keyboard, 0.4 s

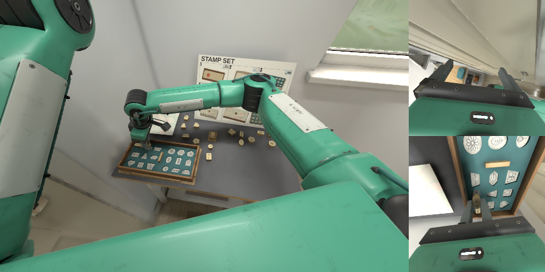R -246 501 355, -20 98 0, -5 -1 -100, 19. L -328 -208 40, -66 53 -54, 1 72 70, 110. Base. Head -12 52. Camera 559, 0 79 61, 100 0 0

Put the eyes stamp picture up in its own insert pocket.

R> a1 f14 s1 e1 x6
